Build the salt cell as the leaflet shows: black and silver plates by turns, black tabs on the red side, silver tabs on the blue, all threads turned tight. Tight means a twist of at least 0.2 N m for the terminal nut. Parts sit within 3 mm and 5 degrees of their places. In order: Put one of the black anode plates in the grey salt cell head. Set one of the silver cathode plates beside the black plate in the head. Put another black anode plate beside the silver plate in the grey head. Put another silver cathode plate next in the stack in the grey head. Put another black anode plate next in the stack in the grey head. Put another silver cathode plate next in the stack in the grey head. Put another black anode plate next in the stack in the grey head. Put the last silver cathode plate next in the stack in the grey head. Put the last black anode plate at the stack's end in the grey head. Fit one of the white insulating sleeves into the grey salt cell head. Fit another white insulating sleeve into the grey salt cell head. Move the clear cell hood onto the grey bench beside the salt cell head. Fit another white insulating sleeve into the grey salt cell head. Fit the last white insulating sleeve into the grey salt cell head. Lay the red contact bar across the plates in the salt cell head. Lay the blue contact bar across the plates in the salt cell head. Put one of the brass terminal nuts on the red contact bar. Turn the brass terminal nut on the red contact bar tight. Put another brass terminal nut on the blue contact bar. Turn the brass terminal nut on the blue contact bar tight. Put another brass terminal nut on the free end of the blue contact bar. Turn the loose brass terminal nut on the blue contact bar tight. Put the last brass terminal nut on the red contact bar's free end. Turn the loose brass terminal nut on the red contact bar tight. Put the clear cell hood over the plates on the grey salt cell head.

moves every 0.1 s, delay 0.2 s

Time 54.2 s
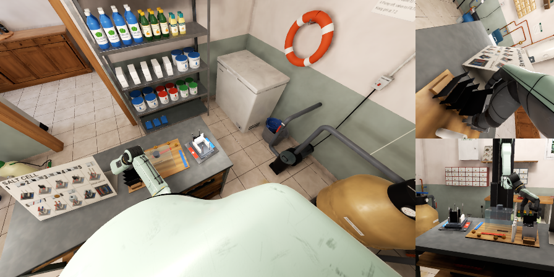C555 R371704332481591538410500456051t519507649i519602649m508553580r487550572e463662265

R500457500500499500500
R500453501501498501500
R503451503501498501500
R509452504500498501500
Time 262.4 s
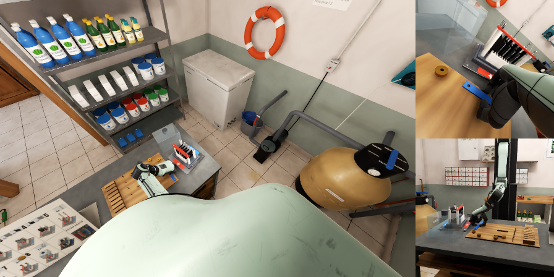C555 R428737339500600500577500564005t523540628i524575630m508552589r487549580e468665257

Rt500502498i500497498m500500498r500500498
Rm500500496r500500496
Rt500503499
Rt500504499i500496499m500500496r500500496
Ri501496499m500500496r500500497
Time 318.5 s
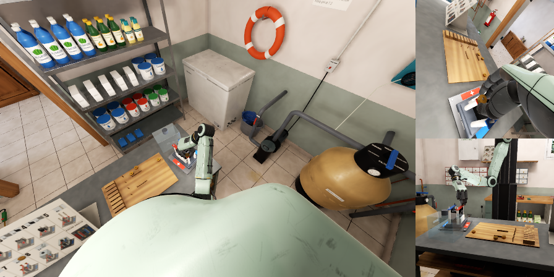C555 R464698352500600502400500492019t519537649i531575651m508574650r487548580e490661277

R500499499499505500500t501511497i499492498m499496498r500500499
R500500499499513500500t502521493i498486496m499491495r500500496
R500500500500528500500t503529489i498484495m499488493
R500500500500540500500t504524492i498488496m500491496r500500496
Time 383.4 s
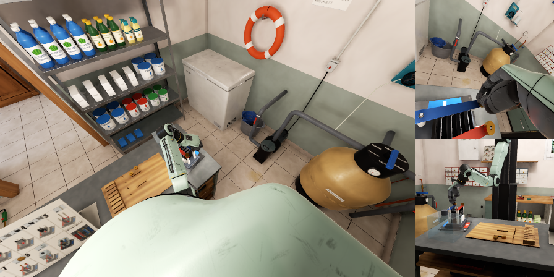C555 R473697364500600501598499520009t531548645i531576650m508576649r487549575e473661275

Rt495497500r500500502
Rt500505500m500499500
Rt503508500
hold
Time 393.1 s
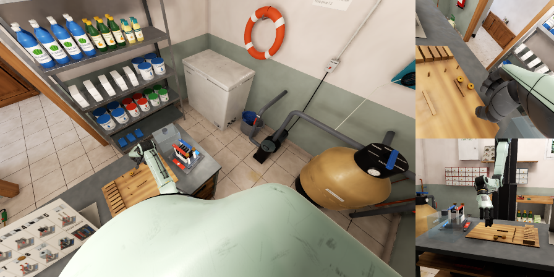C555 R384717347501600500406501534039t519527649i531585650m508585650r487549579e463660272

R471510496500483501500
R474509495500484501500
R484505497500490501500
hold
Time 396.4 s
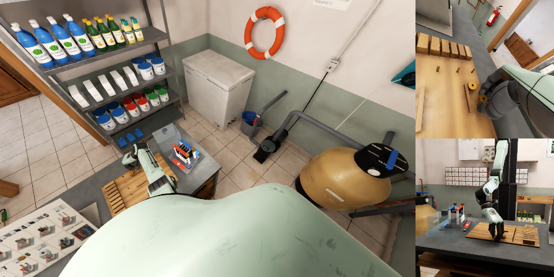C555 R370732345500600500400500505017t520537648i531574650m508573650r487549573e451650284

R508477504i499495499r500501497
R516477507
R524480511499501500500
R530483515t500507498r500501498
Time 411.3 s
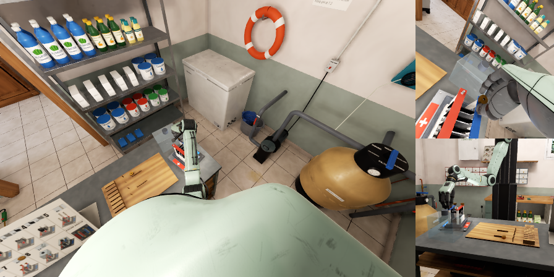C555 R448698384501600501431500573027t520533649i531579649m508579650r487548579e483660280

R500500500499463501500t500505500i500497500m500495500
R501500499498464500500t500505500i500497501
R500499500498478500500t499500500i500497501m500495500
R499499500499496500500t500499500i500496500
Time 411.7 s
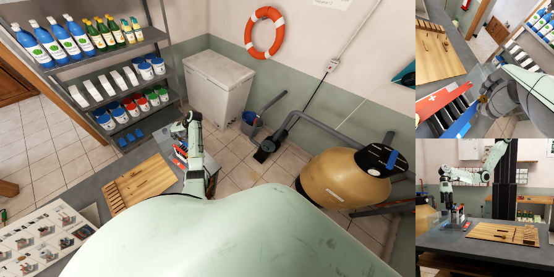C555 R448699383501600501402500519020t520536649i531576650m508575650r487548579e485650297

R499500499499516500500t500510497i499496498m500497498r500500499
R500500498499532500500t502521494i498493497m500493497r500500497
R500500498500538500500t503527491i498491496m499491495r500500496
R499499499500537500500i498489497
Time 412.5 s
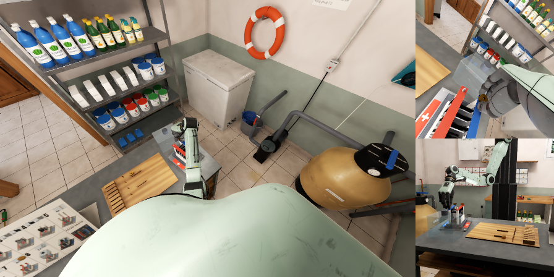C555 R449699383500600499435501576014t518540648i530573650m507571648r487548575e483658282

R498499501501532500500t504518494i499492497r500501497
R498499501500532500500m500493497r500501497
R498499501500532499500i498493498r500501497
R499499501500532499500
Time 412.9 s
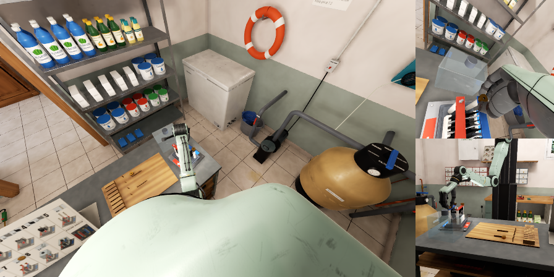C555 R449699383499600500484500599014t519540648i531573649m507571648r487549570e479662274

R499499501500533500500t503518494r500501498
R499499501500534499500
R499499501500535499500
R499499501500537499500
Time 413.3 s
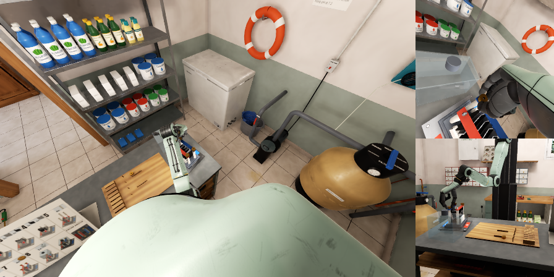C555 R449699383499600500534501594014t519540648i531574649m507571648r487551568e473661275

R499499501500538499500
R499499502500539499500
R500499502500541499500
R500499501500532499500
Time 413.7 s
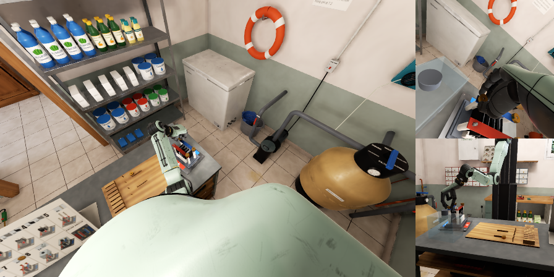C555 R448699383500600500580500560014t519540648i530574649m507571648r487551567e465654285

R500498501499515499500
R501498501499504500500
hold
hold
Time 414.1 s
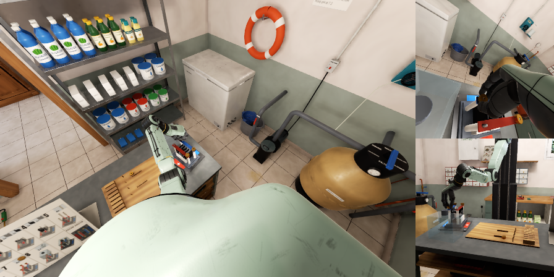C555 R448699383500600500594500535014t519540648i530574649m507571649r487551567e460648292

R501499501500498500500t501509498i499496499m500497499r500501500
R501499501500496500500t499500500i500499500m500499500r500500501
R501499501500496500500t500499500i500501500m500501500r500499500
R500499501500493500500r500499500
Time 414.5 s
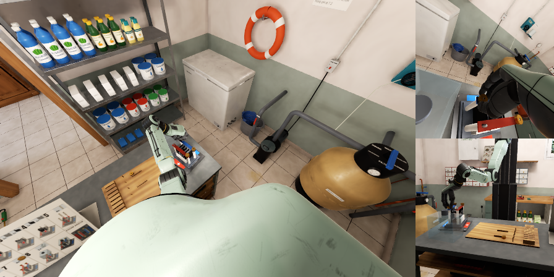C555 R449699383500600500593500537015t519539648i530574650m507572649r487551567e460648292

R500499500500480500500t500500499i500501500m500502500
R500500500500467500500i500502500
R500500500500462500500t500498500i500504500m500504500
R501500499500462500500t500498500i500502500
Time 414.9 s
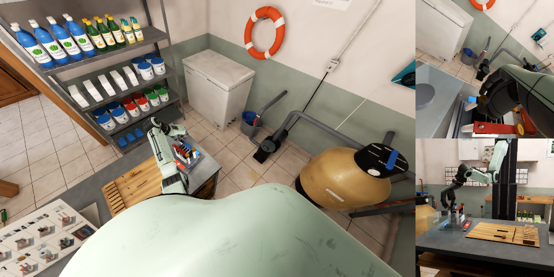C555 R448698383500600500582500557019t519537648i530575650m507574649r487550568e463652287

R501500499501463500500t500498500
R500501500501465501500r500500502
R500501500500466501500i500501500m500501500r500499506
R500500500500467500500r500499506
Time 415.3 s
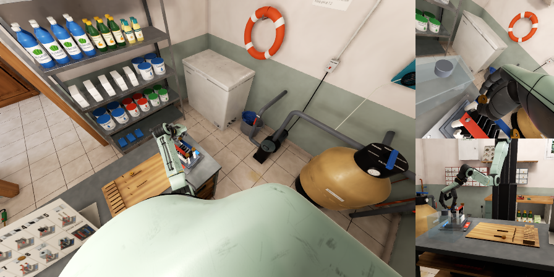C555 R448698383501600500531500595024t519534648i531577650m507577649r487550568e473661275

R500500500500468501500m501501500r500499507
R500501500500468501500m501501501r500499506
R500501500500468501500r500499505
R500500500499468501500r500500503
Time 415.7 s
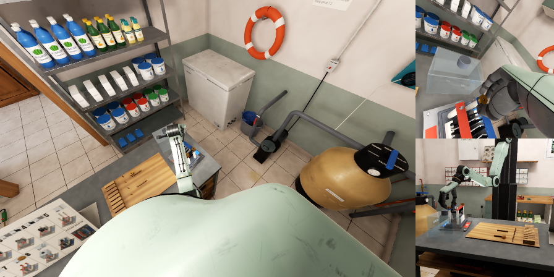C555 R448698384501600500487500599025t519534648i531578650m508578649r487549575e478662274

R500500500499468501500i500501500
R500501500499467501500r500500501
R500501500499466501500
R500500500499465501500
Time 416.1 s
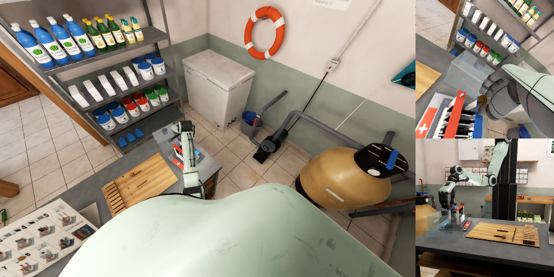C555 R448698383501600500436500577026t519534648i531579650m508579650r487548579e483659280

R500500500499464500500t501502500i500498500m500497500
R500500500499463500500t501504500i500496500m500495500
R500499499499464501500m500495500
R500499499499478501500i500496501m500495500
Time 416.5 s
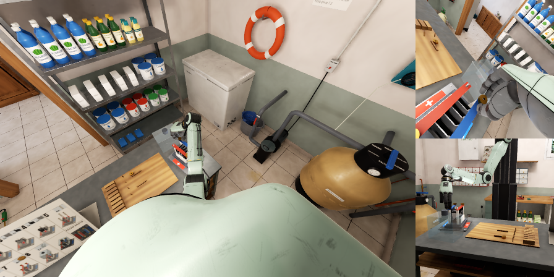C555 R449699384501600501405501532023t519535648i531578650m508576650r487548580e484652293

R500499500498496500500t500498500i500496500
R499500499498516500500t500503499i500499499m500498499
R499500499500532500500t501516495i499494497m499492496r500501497
R500500499500537500500t503528490i498490496m499489494r500500496
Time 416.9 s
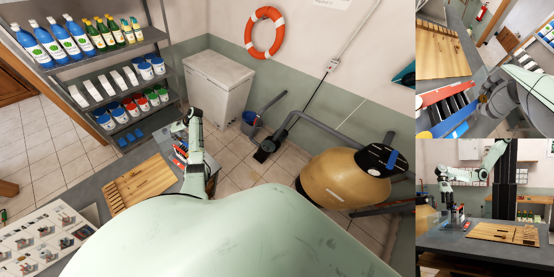C555 R448698383500600500403500523019t520535648i531573650m508573650r487548580e485650296

R500499499500537500500t504531489i498487496m499487494
R499499499500536500500t504530489r500500497
R498499500501534500500i498486495m499486494r500500497
R498499500501533500500t504528489r500500497
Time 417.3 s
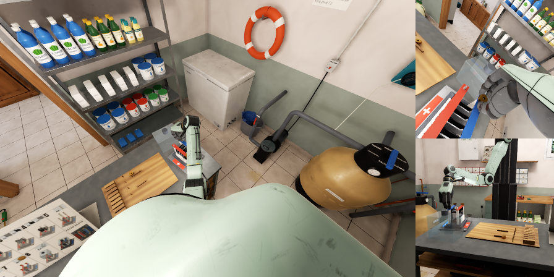C555 R449699383500600499430501572013t519540648i531573649m508571649r487548576e483659282

R498499500501532500500t504525491i498488496m500489495r500500497
R498500501500532500500t503521493i498490497m500491496r500501497
R498499501500532499500t503519493i498491497m500492496r500501497
R498499500500532499500t502518494i498492498m500493497r500501497
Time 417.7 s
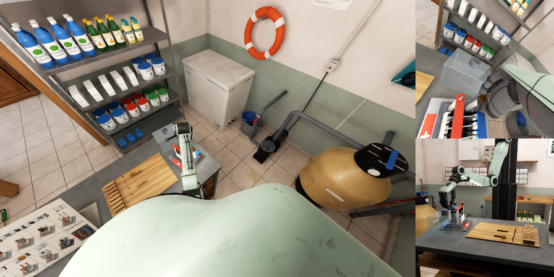C555 R449699383499600500473500596013t519539648i531572649m508570649r487549572e480662274

R499500501500532500500t502516495i498493498
R499499501500533500500m500494497r500501498
R499499501500534499500r500502499
R499500501500535499500t502516495
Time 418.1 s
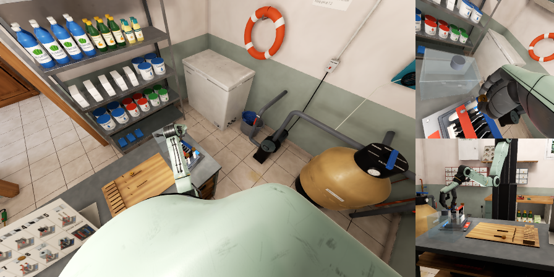C555 R449699383499600500522500598014t519539648i530573650m508571649r487550569e475661274

R499500501500537499500m500494498r499501499
R499500501500538499500t503517495m500493498
R499499501499539499500
R500500501499541499500
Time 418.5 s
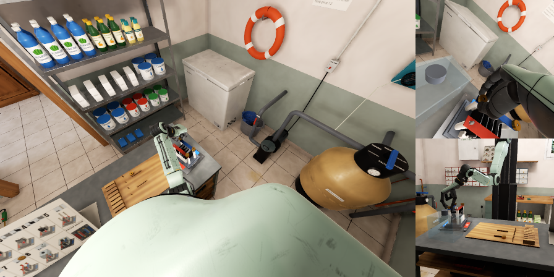C555 R449699383499600500565500576014t519539648i530573650m508571649r486552568e469658279

R500499501500532499500
R500499501500515499500
hold
Rt502516495i499493498m500494497
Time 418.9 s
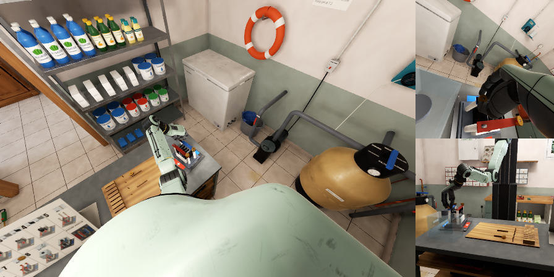C555 R449699383500600501594499535014t519539648i530573650m508571649r486552567e460648292

hold
R500499501499499500500t501508498i500497499m500497499
R500499501499497500500t500501500i499500500m500500501
R500499501500496500500t500499500i500501500m500501500
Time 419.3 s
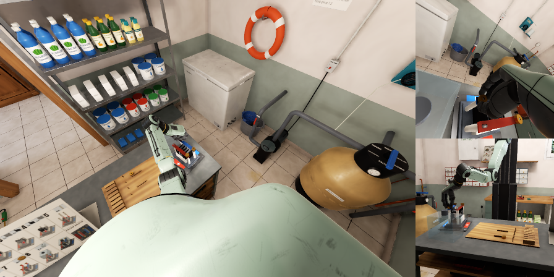C555 R449699383500600500594500535014t520539648i531573650m508571649r486552567e460648292

R500500500500496500500
R500500500500487500500t500500499i500501500m500501500
R500500501500473500500t500499500i500501500m500501500
R500500500500463500500t500496500i500504500m500504500
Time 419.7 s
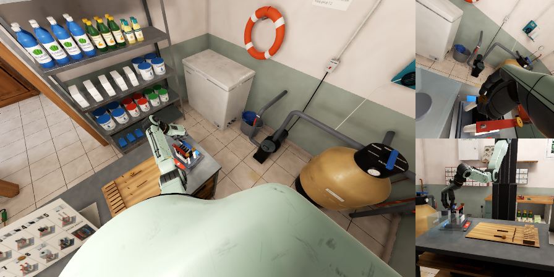C555 R448698383500600500591500542018t520537648i530574650m507572650r486552567e461649291

R500500499500461501500i500503500m500504499
R500500499500463501500t500497500
R501500500501464500500t500499500i500501500m500503500r500498504
R500501500501465500500t500501500i500501500r500499506
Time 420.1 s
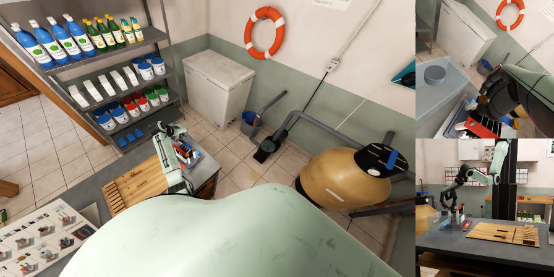C555 R448698384500600499550501587025t519533648i530578650m507577649r486552567e470659279

R500501500500467501500t500501500r501499506
R500500500500468501500m501501500r501499507
R501501499500468501500r500499506
R501501500500468501500r500499505
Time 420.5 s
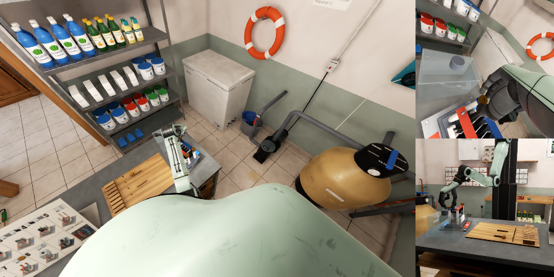C555 R448698384501600500499500600026t520533648i530579650m508579650r487550574e477662274

R500500500500468501500
R500500500499468501500
R500500500499468501500
R500501500499467501500r500500501
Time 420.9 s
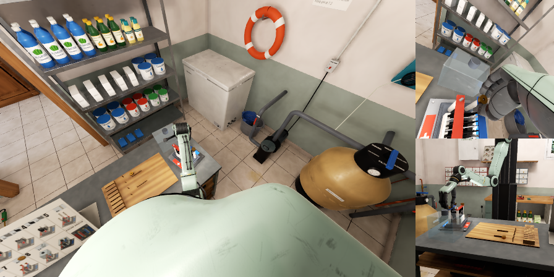C555 R448698383501600500452500588026t520533648i530579650m508579650r487549579e481661277

R500500500499465501500
R500500500499464500500i500499500m500499500
R500500500499463500500t500504500i500496500m500496500
R500500500499462501500
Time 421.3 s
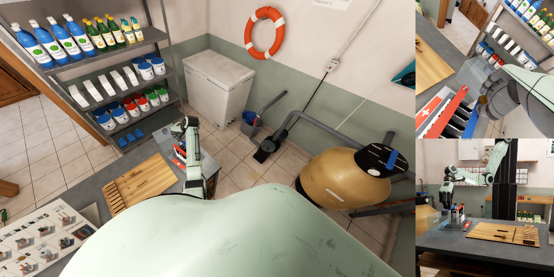C555 R448698383501600501414500551026t520533648i530579650m508579650r487549580e484656288

R500499500499470501500t500504500i500495500m500496500
Rt500499500i501500500m500501500
R500500499498507500500t500507498i500498499m500498499r500500499
R500500499499525500500t501518494i499493497m499493497r500500496
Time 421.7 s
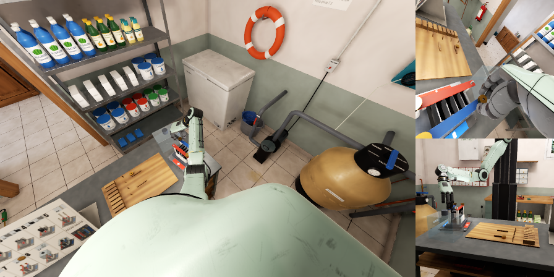C555 R448698383500600501401500512020t520535649i531574650m508575650r487549580e485648299

R499500499500536500500t502525491i498489496m499489495
R499499499500538500500t503526491i498488496m499490496r500500496
R498499500500536500500t505527490i498487496m500490496r500500497
R498499500500535500500t505528489i498486495m500489495r500500497
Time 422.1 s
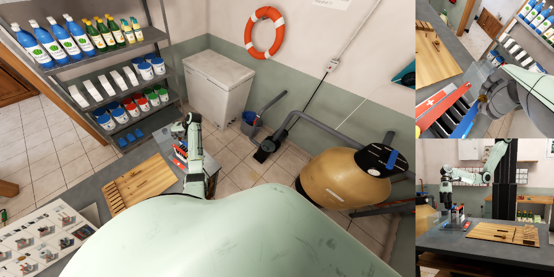C555 R449699384500600500417500556014t518540647i531573649m508572648r487549576e484656287

R498499500501534500500t506530488i497485495m500488495r500500497
R498499500501532500500t505529489r500501497
R498499500500531500500t505527491i497487496m499489496r500501497
R498499501500532499500t505525491m499490496r500501497
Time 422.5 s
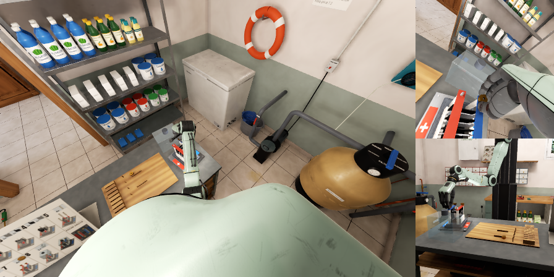C555 R449699383500600500456500590013t518540647i531572649m508572648r487549572e481661276

R498499501500532499500t505522492i498488496m499491496r500501497
R499500501501532499500t505519494i498490497m500493498
R499500501501533499500t504517495i499491497m500494498r500501498
R499499501500534500500t504516495i499492497m500495498r500501499
